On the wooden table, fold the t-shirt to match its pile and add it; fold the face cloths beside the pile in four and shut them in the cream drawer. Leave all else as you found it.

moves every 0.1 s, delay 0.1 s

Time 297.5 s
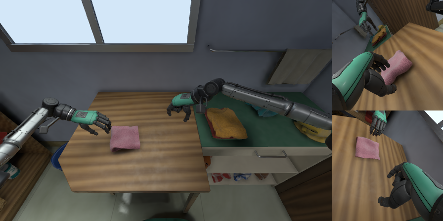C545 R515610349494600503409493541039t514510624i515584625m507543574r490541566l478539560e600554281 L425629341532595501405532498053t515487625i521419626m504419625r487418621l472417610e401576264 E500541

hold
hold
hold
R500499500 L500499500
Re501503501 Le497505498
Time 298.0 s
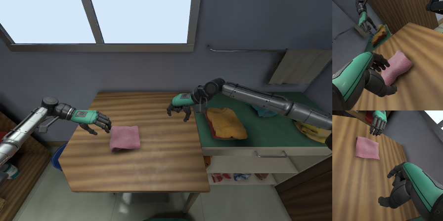C545 R515610349494600503409493541039t514510624i515584625m507543574r490541566l478539560e600554281 L425629341531595501405531498055t515488625i521418626m504419625r487417621l473416610e400575264 E500541

R500499500e503506502 L500499500e494509497
R500499499e504510502 Le492513496
Re504511503 Le492514496
Re504512503 L500498500e492516497
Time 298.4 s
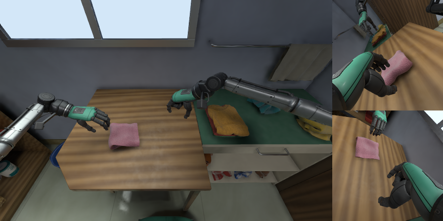C546 R515605347494600503409493541039t514510624i515584625m507543574r490541566l478539560e601551280 L425624339531595501405531498055t515488625i521418626m504419625r487417621l473416610e398573261 E500541

Re504513504 Le491517497
Re504513504 Le491517498
Re504513504 L500499500e492516498
R500499500e503512504 L500499500e493514499
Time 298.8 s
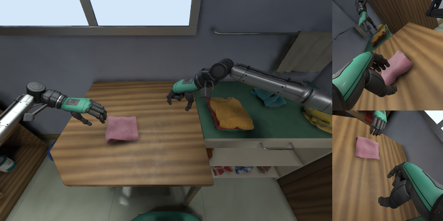C547 R515595343494600503409493541039t514510624i515584625m507543574r490541566l478539560e603547278 L425614336531595501405531498055t515488625i521418626m504419625r487417621l473416610e394571257 E500541

R500500500e502511504 L500500500e494513499
R500500500e502509503 L500500500e496510500
Re501507502 L500500500e497507500
hold
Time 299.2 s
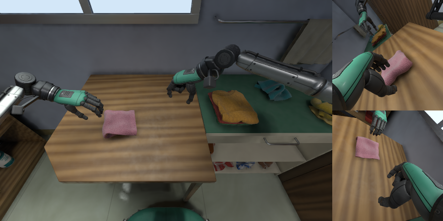C549 R515588341494600504409493541039t514510624i515584625m507543574r490541566l478539560e605545277 L425606333531595501405531498055t515488625i521418626m504419625r487417621l473416610e392569254 E500541

hold
hold
hold
hold
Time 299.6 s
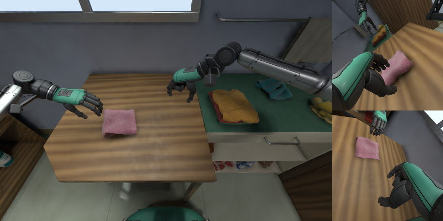C549 R515587341494600504409493541039t514510624i515584625m507543574r490541566l478539560e605545277 L425606333531595501405531498055t515488625i521418626m504419625r487417621l473416610e391569253 E500541

L500501500t500499500i500501500r500501500
L500505500500498497500
L499509500501497493500t500498500i500502500m500502500r500502500l500501499
L499512500501495490500t500495500m500501500
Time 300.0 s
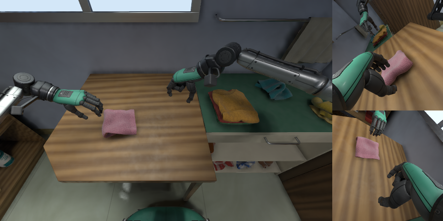C549 R515588341494600503409493541039t514510624i515584625m507543574r490541566l478539560e605545277 L425607333534594502406534496054t515487625i521419626m504419625r487418621l473416610e391570253 E500541

L500514500501494488500t500498500i500502500m500502500r500502500
L501514500501494487500t500495499i500503500m500502500r500502500l500502500
L501513501502494487500t500489498i499507499m500504499r500503500l500503500
L502511501502495487500t500499500i500501500m500501500
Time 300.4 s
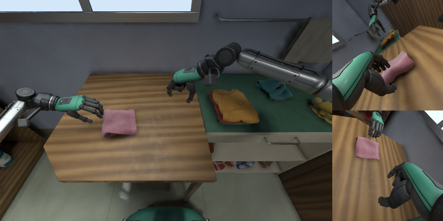C549 R515588341494600503409493541039t514510624i515584625m507543574r490541566l478539560e605545277 L426612333551586507415551490047t516483624i521422626m504421625r487420621l473418609e394574251 E500541

L503510500501496488500t499503500i500499500m500501500
L505509501501497491500i500498500
L509508501501499494500t500503500
L511505502501500496500
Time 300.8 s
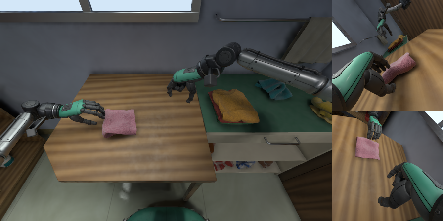C549 R515588341494600503409493541039t514510624i515584625m507543574r490541566l478539560e605545277 L428616334563577511424564486046t515483624i521423625m504422625r487422621l473420609e398579250 E500541

L512504502500500497500
L512502502500500498500
L513501502
L513501502
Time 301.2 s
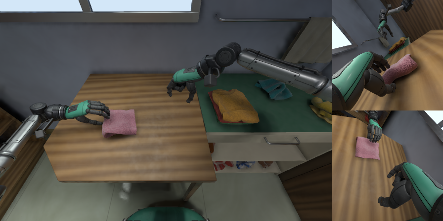C549 R515588341494600503409493541039t514510624i515584625m507543574r490541566l478539560e605545277 L433617335566574512427567487045t515483624i521423625m504423625r487422621l473420609e400581251 E500541

L513501502
L511501501
L508501501t500503500
Lt500503501
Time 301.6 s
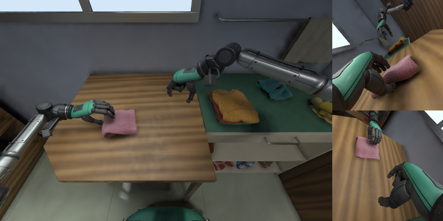C549 R515588341494600503409493541039t514510624i515584625m507543574r490541566l478539560e605545277 L438617336566574512427567487045t515482624i521423625m504423625r487422621l473420609e401582251 E500541

hold
Lt499504501
hold
Lt499500500i500502500m500503500r500502500l500503500
Lt500497499m500501500r500506500l500505500
L501502500t500488498i500505500m500503500l500505500
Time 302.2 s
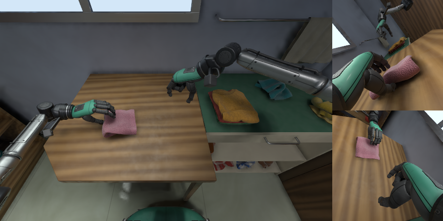C549 R515588341494600503409493541039t514510624i515584625m507543574r490541566l478539560e605545277 L438617336566574512427567487043t515482625i521424625m504424625r487423621l472422609e402583251 E500541

Lt502477495i500511499m500505499l500504500
L500501500t502476493i500513497m500507498r500503500
Lt503474491i500516496m500510498r500504500l500504500
Lt498510504i500500501m500502501l500505500
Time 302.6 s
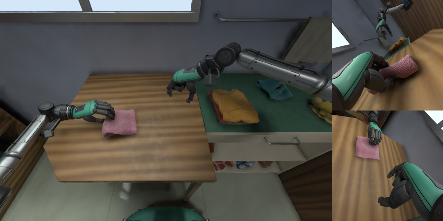C549 R515588341494600503409493541039t514510624i515584625m507543574r490541566l478539560e605545277 L438618336566574512427567487014t517461620i521434624m504430624r487429621l472427609e402583251 E500541

L500500500t498515505i500495502m500502502r500504500l500505500
L500501500m500502501r500504500l500505500
L500501500m500504500r500504500l500505500
L500501500m500505500r500504500l500505500
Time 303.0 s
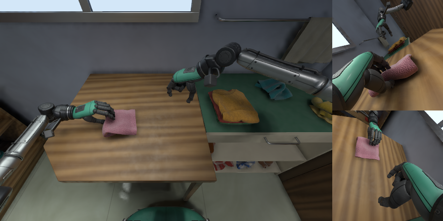C549 R515588341494600503409493541039t514510624i515584625m507543574r490541566l478539560e605545277 L438619336566574512427567487027t515473624i521430625m504433625r487434621l472433609e402583251 E500541

Lm500505500r500504500l500504500
L500501500m500505500r500504500l500504500
Lt500496499i500503499m500501499r500502500l501500500
Lt502481495i500510498m500503498
